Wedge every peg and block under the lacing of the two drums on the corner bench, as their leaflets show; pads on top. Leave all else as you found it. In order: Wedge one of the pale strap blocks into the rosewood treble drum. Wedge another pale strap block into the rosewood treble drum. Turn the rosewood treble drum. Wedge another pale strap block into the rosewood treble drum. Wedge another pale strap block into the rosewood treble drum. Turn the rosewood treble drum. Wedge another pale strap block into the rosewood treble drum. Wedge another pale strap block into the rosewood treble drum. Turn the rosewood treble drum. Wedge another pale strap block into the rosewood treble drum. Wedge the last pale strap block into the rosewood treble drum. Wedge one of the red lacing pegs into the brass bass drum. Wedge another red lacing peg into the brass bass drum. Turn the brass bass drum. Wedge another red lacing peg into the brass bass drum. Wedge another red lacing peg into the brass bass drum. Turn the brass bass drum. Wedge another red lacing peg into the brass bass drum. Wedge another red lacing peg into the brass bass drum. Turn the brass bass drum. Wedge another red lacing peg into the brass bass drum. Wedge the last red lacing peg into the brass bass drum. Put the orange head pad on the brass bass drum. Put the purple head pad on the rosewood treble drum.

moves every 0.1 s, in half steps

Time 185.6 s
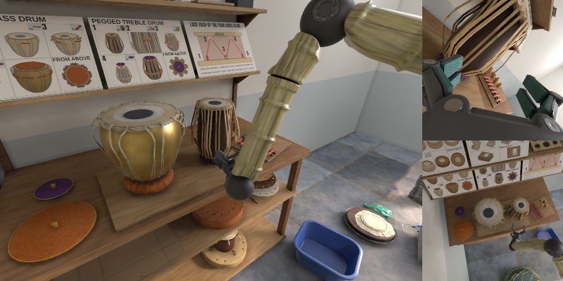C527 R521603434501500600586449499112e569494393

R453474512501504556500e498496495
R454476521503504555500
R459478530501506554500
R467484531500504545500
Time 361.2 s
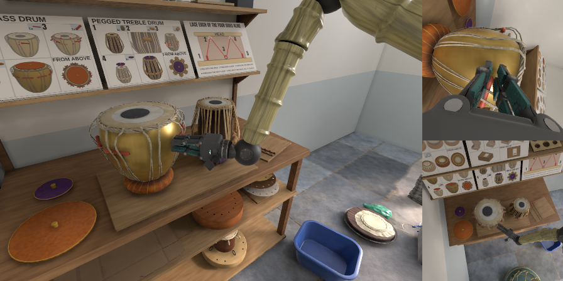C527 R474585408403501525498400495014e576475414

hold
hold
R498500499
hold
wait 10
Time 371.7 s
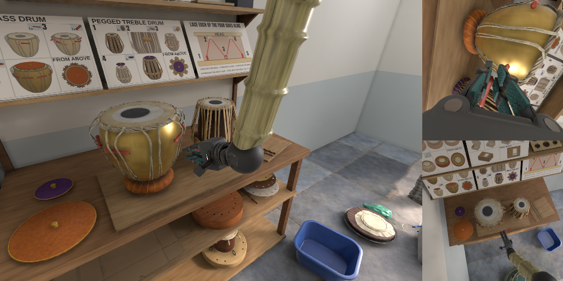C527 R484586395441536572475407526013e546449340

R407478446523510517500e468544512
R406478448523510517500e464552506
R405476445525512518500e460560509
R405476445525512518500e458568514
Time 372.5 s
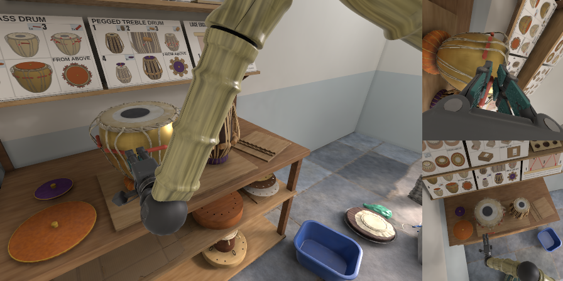C527 R449578374451500587498400499013e531472344

hold
hold
hold
hold
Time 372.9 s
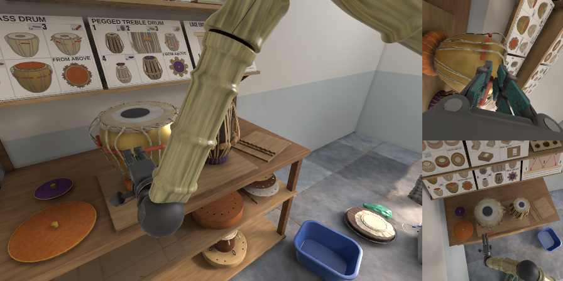C527 R448577374450499587499400498013e531472345

hold
R501500503
hold
hold
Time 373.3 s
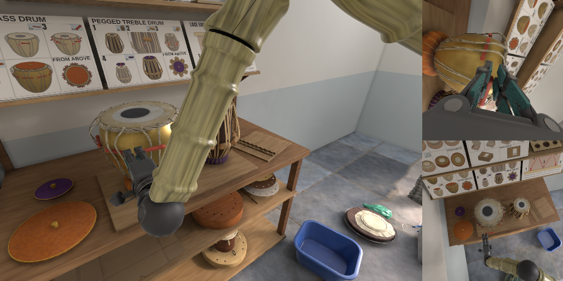C527 R448577374450499587499400498013e531472345

R500500500
hold
R496500499
R477502494503500497500
R455506488504500495500
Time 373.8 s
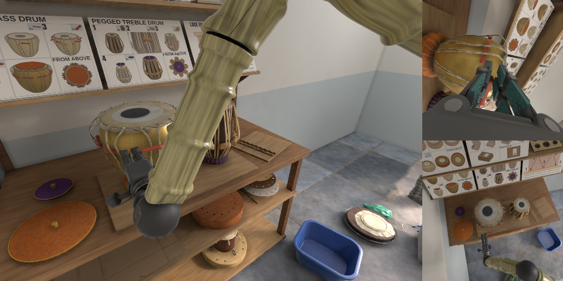C527 R446578374450498587498400497013e531473344

R445506488503500497500
R444502496
R452500508
R461498518
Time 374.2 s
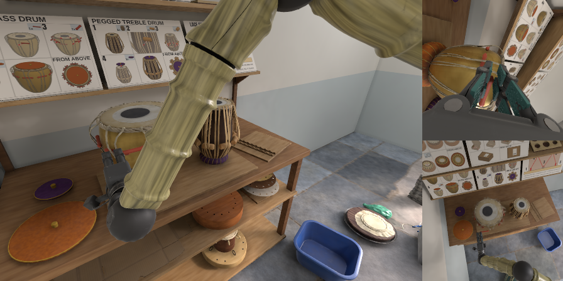C527 R435579373451498587497400496013e527479342

R475498523
R488500526
R504500523
R519500522
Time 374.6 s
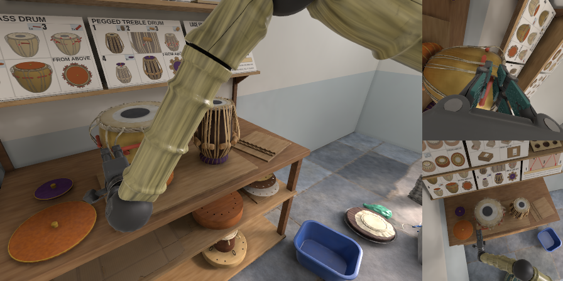C527 R432579379450498587497400496013e527481344

R532500523e511486521
R542500524e512484524
R548500526e513482522
R548500526500502500500
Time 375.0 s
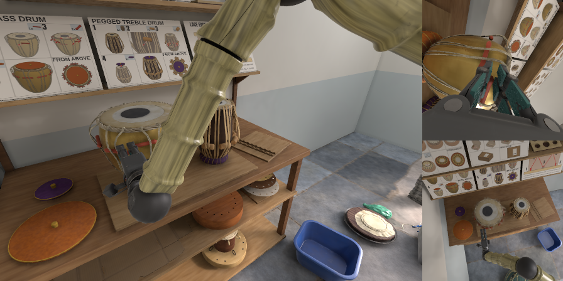C527 R440579384450498586497400496013e530477348

R538506523
R530512517
R519520513
R508524512
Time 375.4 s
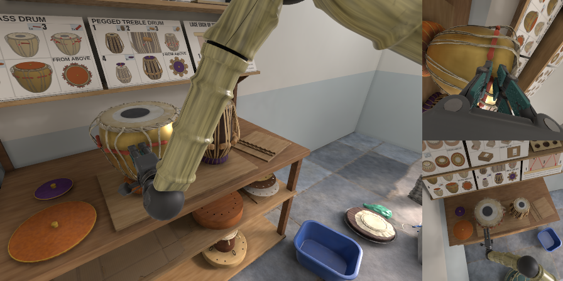C527 R447582388450498587496400496013e531476351

R501524509
R498524510
R498518510
hold
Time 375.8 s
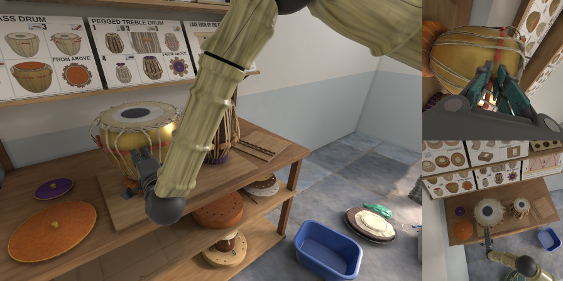C527 R447585388451497587496400494013e529480351

R497506507
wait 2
R498504506
R497504503
hold
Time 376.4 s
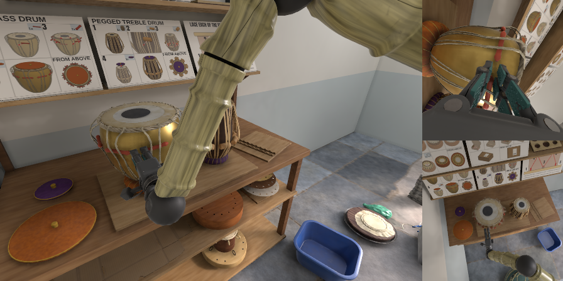C527 R447586389451497587496400495013e529480351

hold
R498502506498500499510
R498500506498500499508
hold
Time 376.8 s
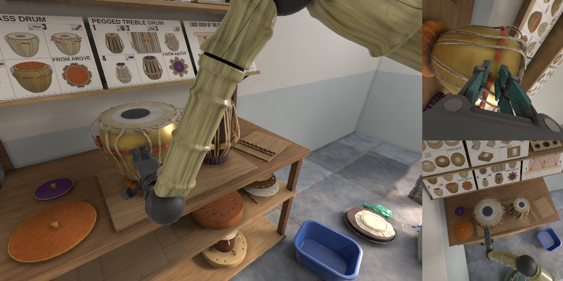C527 R447586389451498587496400496023e529480351

R498498499499498502500
R500498496
R510500480
R522500457
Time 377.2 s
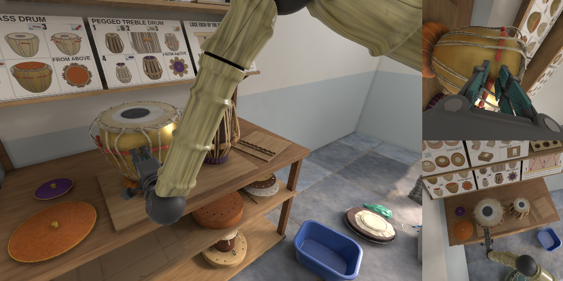C527 R447586388450498587496400496021e529479351

R527500438500496496500e499488478
R522504429499490491500e502484477
R492516442497476484500
R459528461496462475515
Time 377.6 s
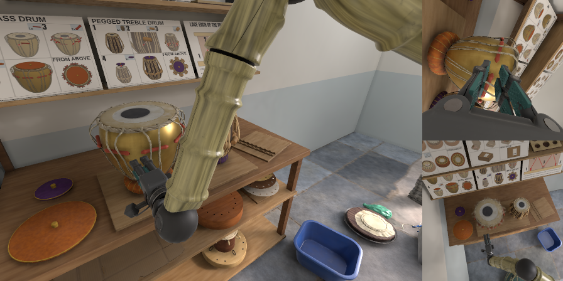C527 R451588374442503582490401496021e530476346

R441536474497454469500
R436538476497452469500
R434536476501450468500e507494515
R436534478505450470500
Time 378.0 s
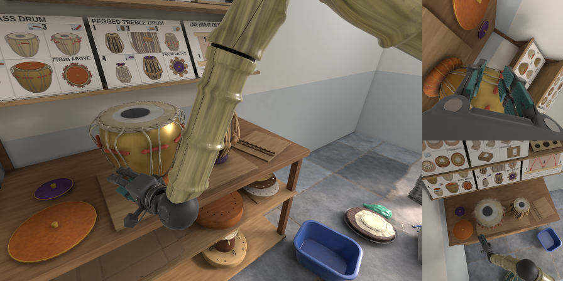C527 R439595369423517561473404492036e531475347

R434536482507450469500
R431536485509450469500
R431534489515452471500e497518525
R432534494519452471500e496526528
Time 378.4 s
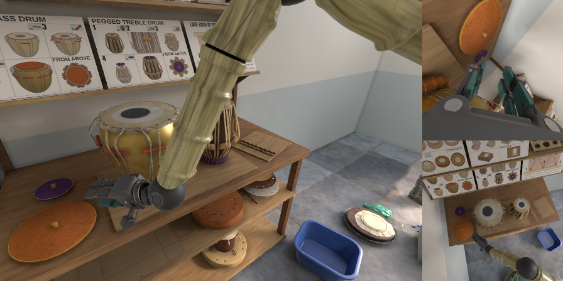C527 R424602365411532533459413473036e530477349

R432534498523454472500
R434530501526454476500
R435528503530456477500
R436526512534458476500
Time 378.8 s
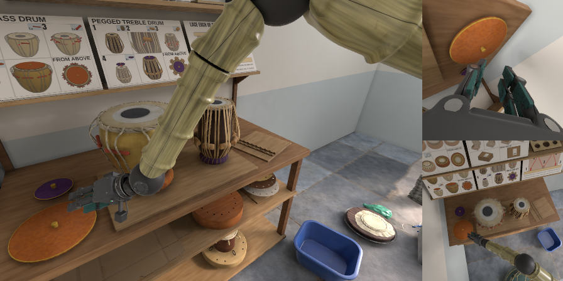C527 R408610364412547508458432440036e528485353

R437526515538462478500e490548526
R438524517539464480500e491554531
R439522520540466479500
R442522525542468479500
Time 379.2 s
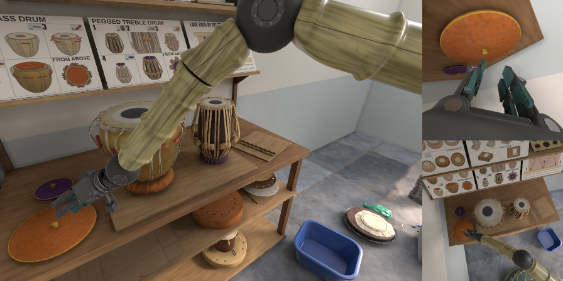C527 R394616367419559501470460414036e525496358

R441520527544470480500
R445518528544474480500
R453514528540478485500
R464510521529484490500
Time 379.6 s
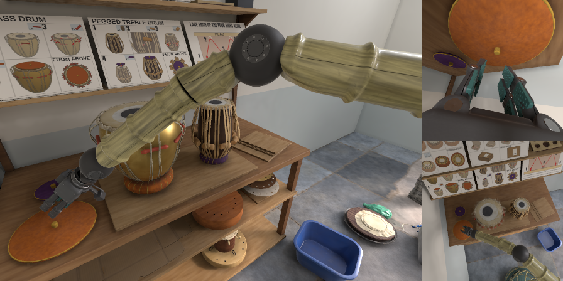C527 R383620372428569505483489402036e524514365

R481504512517492494500
hold
hold
R499500497
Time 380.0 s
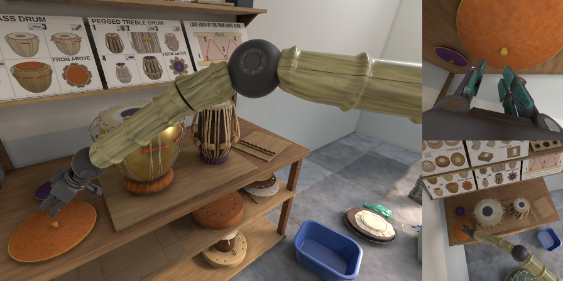C527 R380621375430571509488501401036e524518365

hold
R496508494
R487520484500498500500
R481536478
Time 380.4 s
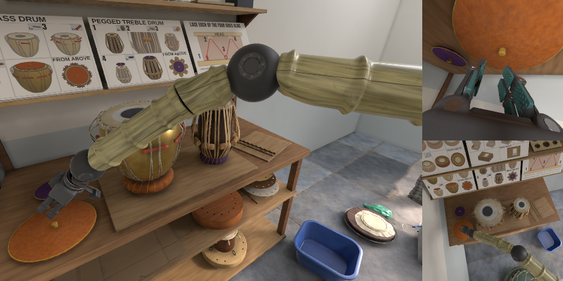C527 R379623373430571508489500401036e523522364

R481544487
R486544497
R490538503
R493530502
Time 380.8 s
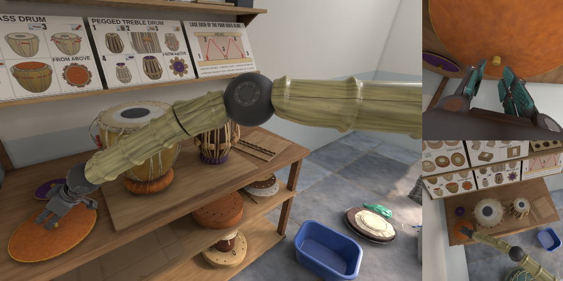C527 R375632372430571508489500401036e522535362

hold
R498502499
hold
hold
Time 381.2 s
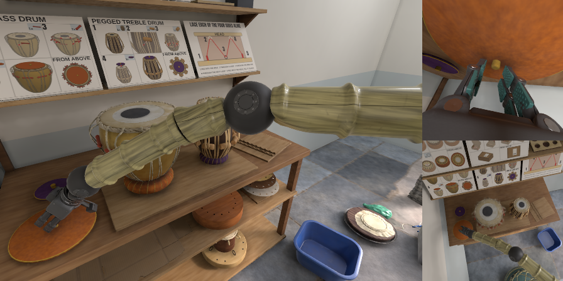C527 R375634372430571508489500401036e522538362

hold
hold
R501498498
hold
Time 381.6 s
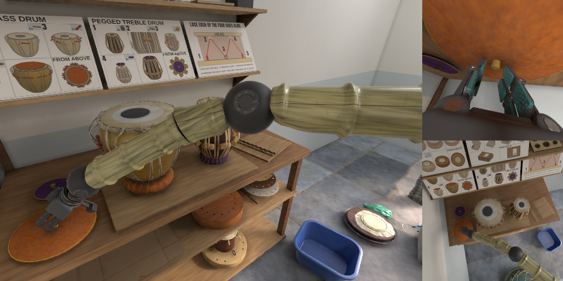C527 R375634371430571508489500401036e522538362

hold
R500500500500500500464
hold
hold
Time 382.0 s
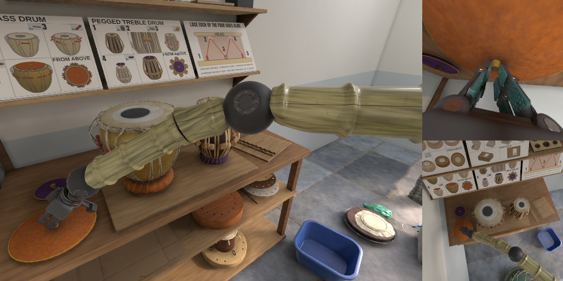C527 R375634371430571508489500401017e522538361

hold
R501498498
R501482498
R501458498
R503428497
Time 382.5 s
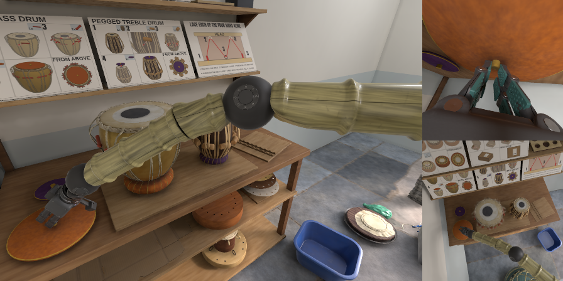C527 R375632371430571508489500401017e522533362

R507408492
R509396488
R511390487
R511388487
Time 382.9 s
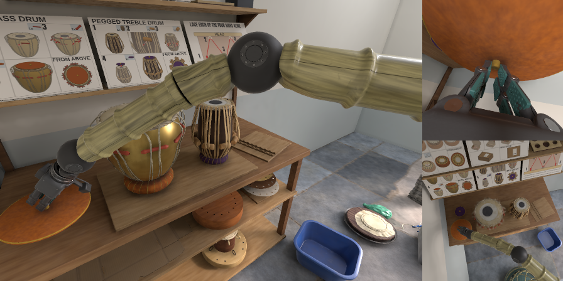C527 R376609369430571508489501401017e524512363

R512386490
R514388492
R514390497
R515390501
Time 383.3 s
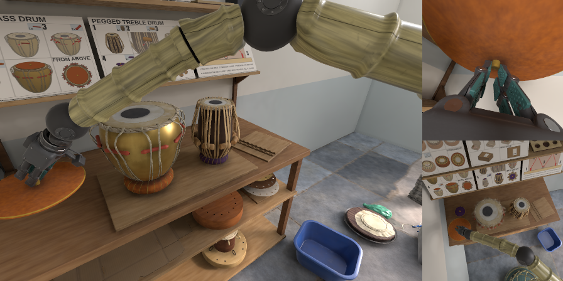C527 R379588368430571508489501401017e529493364

R519388507
R526390512
R532394523
R540404536
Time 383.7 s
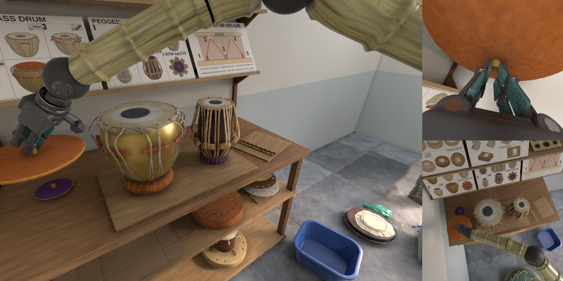C527 R385562371430571508489501401017e538477369

R546414549
R554428561497500501500
R562444568
R568460576
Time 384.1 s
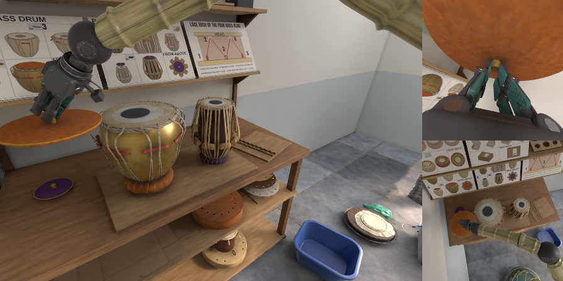C527 R394547382429570508489500401017e551465380

R570474581
R571486584e571488573
R573492585e572496576
R574498583e572500571
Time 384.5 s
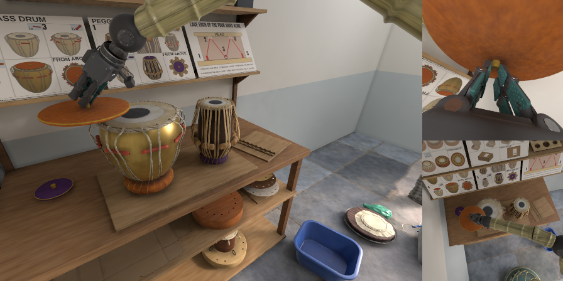C527 R412542402429570508489500401017e566461395

R574500581e573500568
R575504579e576516577
R573506578e576526577
R568514576
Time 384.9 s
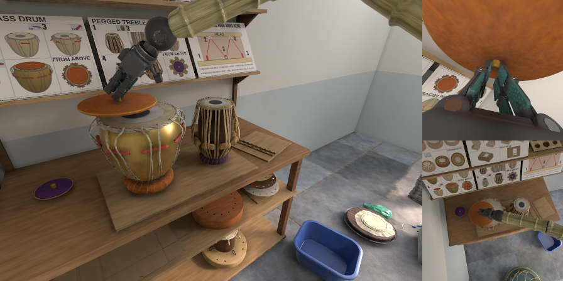C527 R426543417429570508489500401017e583463410

R559520565
R537530539
R515538516
R504530506
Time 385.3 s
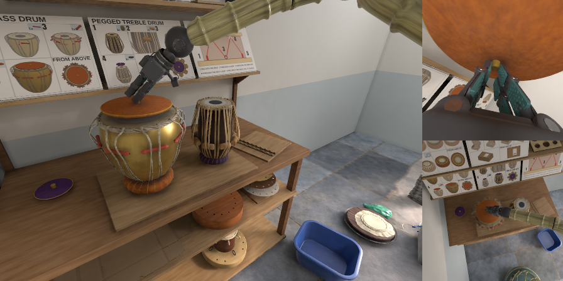C527 R437549430429570508489500401017e590467418

R502512501
hold
hold
R498498495
